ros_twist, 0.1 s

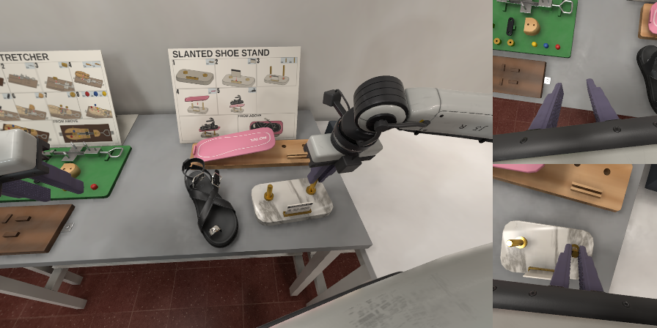R 394 -295 85, 25 -4 -97, -16 -99 0, 13. L 458 240 179, 38 0 -93, 0 -100 0, 45. Head -18 48. Camera 145 -25 492, 64 -21 -74, -31 -95 0

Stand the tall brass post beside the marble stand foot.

right_twist: {linear: {x: 0.000, y: 0.000, z: 0.000}, angular: {x: 0.00, y: 0.00, z: 0.00}}
right_gripper: {position: 0.030}
left_twist: {linear: {x: 0.000, y: 0.000, z: 0.000}, angular: {x: 0.00, y: 0.00, z: 0.00}}
left_gripper: {position: 0.045}
head: {pan: 0.00, tilt: 0.00}
